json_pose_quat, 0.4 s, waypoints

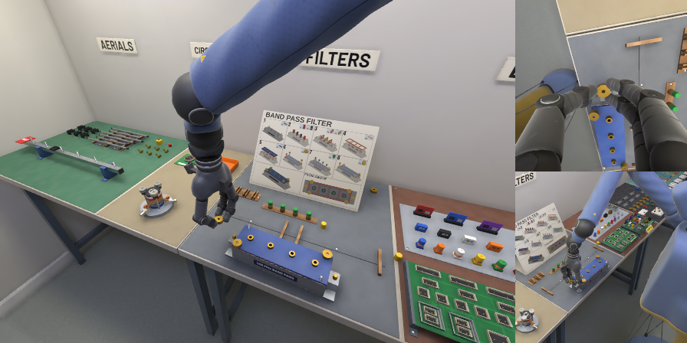R 527 279 111, 2 1 -100, 95 -30 2, 13, tips 0 -18 176, 15 17 177, -15 18 178. Camera 138 29 578, 78 26 -57, 32 -95 0
{"arm": {"position": [0.527, 0.279, 0.111], "rotation": [0.003, 0.806, 0.592, 0.011], "gripper": 0.013, "thumb": [0.000, -0.018, 0.176], "index": [0.015, 0.017, 0.177], "middle": [-0.015, 0.018, 0.178]}}

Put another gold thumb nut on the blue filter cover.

{"arm": {"position": [0.553, 0.204, 0.111], "rotation": [0.008, 0.702, 0.712, 0.018], "gripper": 0.000, "thumb": [0.000, -0.005, 0.171], "index": [0.015, 0.008, 0.174], "middle": [-0.015, 0.008, 0.174]}}
